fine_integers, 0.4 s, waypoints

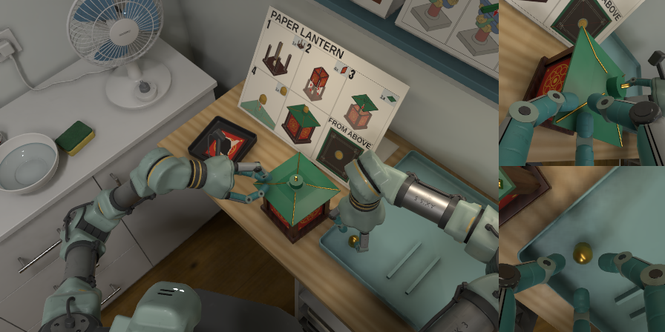R 450 -205 64, 0 0 -100, -19 -98 0, 39, tips 0 -28 147, 24 14 147, -24 13 147. L 496 16 134, 39 -76 -52, 23 -46 85, 12, tips 0 15 146, 13 -5 146, -13 -4 146. Base. Camera -32 -168 1033, 52 21 -83, 26 -96 -8
45022,-20532,6368,31265,-2976,4,3920,0,-2755,14677,2403,1388,14687,-2398,1346,14672,49635,1578,13442,20719,4906,2818,1225,0,1511,14644,1276,-516,14596,-1299,-366,14584,0,0,0

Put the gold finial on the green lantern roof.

45285,-20450,2961,31267,-2977,-3,3568,0,-2555,14677,2203,1288,14687,-2298,1346,14672,49742,1462,12896,20783,4947,2801,2134,0,1464,14667,1369,-1134,14795,-1312,-1911,14874,-4,3,0
